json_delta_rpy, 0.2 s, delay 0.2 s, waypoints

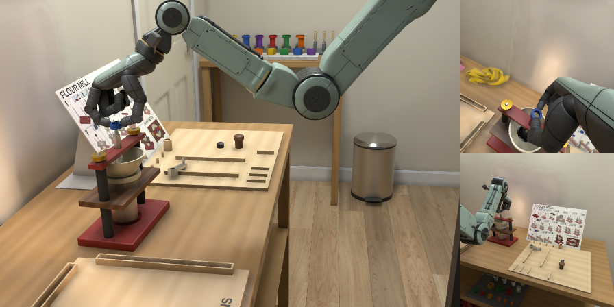R 470 565 234, -20 20 -96, 75 66 -2, 9, tips 22 36 129, 24 74 131, 8 54 77, -13 52 68. Base. Camera -524 1048 582, 73 -58 -36, -63 -77 -3

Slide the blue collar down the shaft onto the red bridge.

{"arm": {"position": {"x": 1.1, "y": 0.6, "z": -12.4}, "rotation": {"roll": -0.3, "pitch": 0.3, "yaw": 0.0}, "grip": 0.00, "thumb": {"thumb_x": 0.1, "thumb_y": 4.4, "thumb_z": -2.3}, "index": {"index_x": 0.8, "index_y": -5.1, "index_z": -2.2}, "middle": {"middle_x": 0.0, "middle_y": 0.0, "middle_z": 0.1}, "ring": {"ring_x": 0.0, "ring_y": 0.1, "ring_z": 0.0}}, "base": {"forward": 0.1, "left": 0.0, "turn_left": -0.1}}
